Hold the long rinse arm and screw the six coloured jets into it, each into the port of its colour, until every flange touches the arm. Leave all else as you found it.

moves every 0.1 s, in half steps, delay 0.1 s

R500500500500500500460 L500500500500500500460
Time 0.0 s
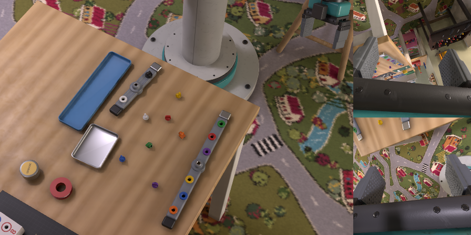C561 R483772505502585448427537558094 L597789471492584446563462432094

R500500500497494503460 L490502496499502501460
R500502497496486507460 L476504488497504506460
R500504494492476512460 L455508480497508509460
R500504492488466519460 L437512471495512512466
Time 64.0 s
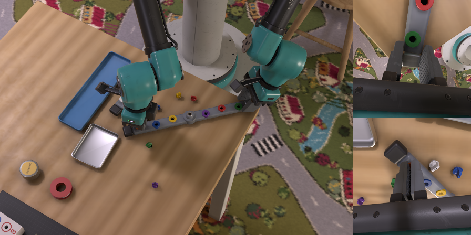C561 R478816424500600500546500589003 L549820441461592490475500597027

R500502500500602500500
R500502500500604500500
R500502500500600500500
R500502500500602500500
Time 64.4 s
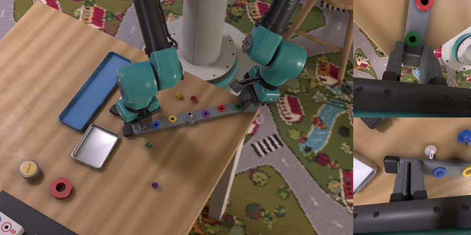C561 R478816424500600500595500532003 L549820441461592490475500597027

R500502500500602500500
R499502499500602500500
R499502499500602500500
R499502499500602500500
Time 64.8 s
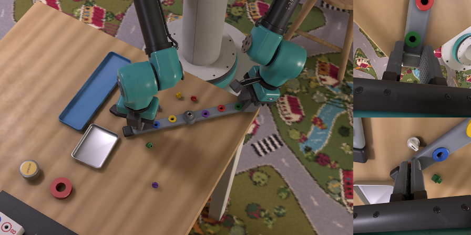C561 R478816424500600501590500456003 L548820441461592490475500597027

R497502500500602500500
R497502500500602500500
R497502500500602500500
R497502500499602501500
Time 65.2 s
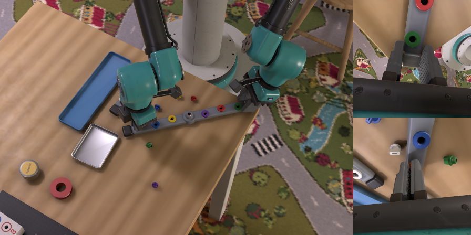C561 R478816424500600500525500403003 L548820441461591490475500597027

R497502500499586501500
R497502500500570500500
R497502500500554500500
R499502499500544500500
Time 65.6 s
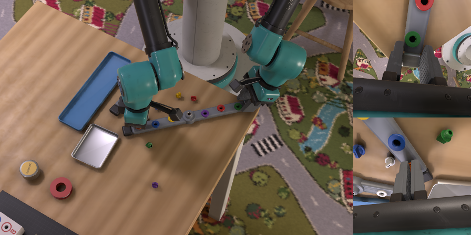C561 R478816424500600500475500403003 L548820441461591490476500597027

R499502499500530500500
R497502500500518500500
R497502500500512500500
R497502500500512500500
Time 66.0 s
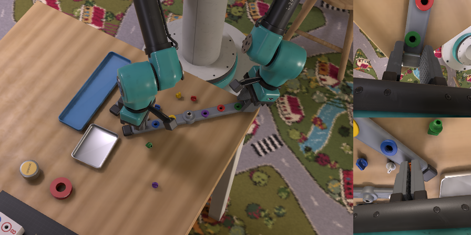C561 R478816424500600500456500410003 L548820441461591490476500597027

R500500500500500500500 L500500500500500500500
hold
hold
hold
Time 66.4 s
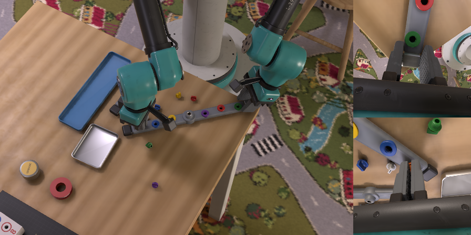C561 R478816424500600500455500411003 L548820441461591490476500597027

hold
R500500500500522500500
R500500500500548500500
R500500500500498500500
hold
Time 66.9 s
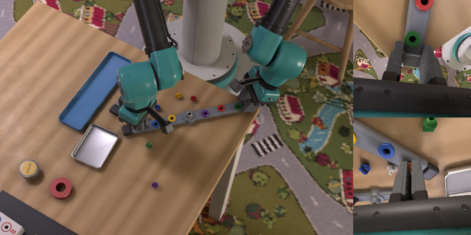C561 R478816425500600500441500419005 L548820441461591490476500597027

hold
hold
hold
R500500500500502500518
hold
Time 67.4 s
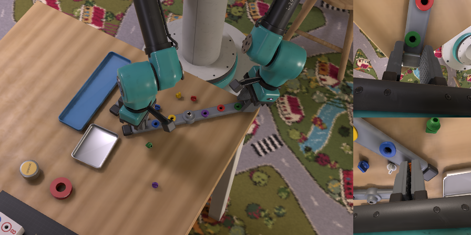C561 R478816425500600500452500412007 L548820441461591490476500597027

hold
hold
hold
hold
R500484500
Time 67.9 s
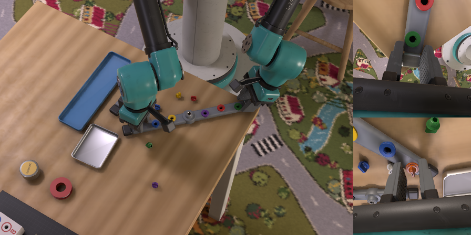C561 R478816425500600501451501413022 L548820441461592490476500597027

R503468503500496500495
R518460516500478500500
R535466533501454501500
R553480552501430501500
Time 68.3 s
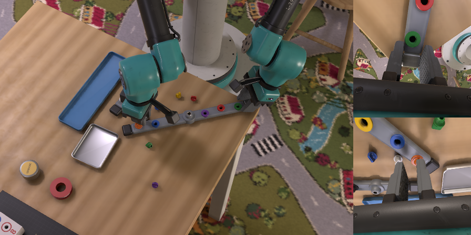C561 R482809428500600501467500406017 L548820441461592490476500597027

R565498566500414500500
R567502566500410500500
R564504563500414500500
R553504552501428499500
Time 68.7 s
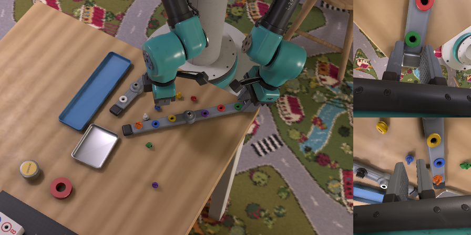C561 R496809442499600500531500405017 L548820441461592490476500597027

R544502544501440499500
R534504531500456500500
R525502523499468499500
R512500511
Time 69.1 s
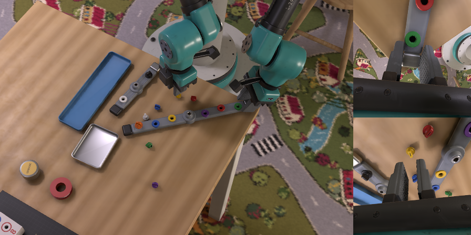C561 R504810449500600500563500422017 L548820441461592490476500597027

R503498503500496500500
hold
hold
R500512500
